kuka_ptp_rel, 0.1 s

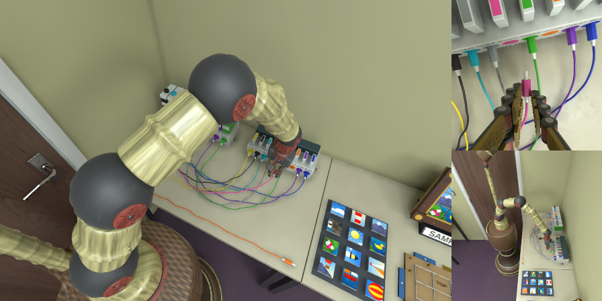R joints 24 26 32 85 2 32 -16, 598 -245 900, 8 -2 -100, -18 -98 0, 13. Torso joints 267. Base. Camera 60 -253 1708, 54 25 -80, 44 -90 2

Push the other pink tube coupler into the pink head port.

PTP_REL {A1 -0.50, A2 1.67, A3 -0.32, A4 -1.71, A5 0.09, A6 0.26, A7 -3.45}
GRIP(0.2)
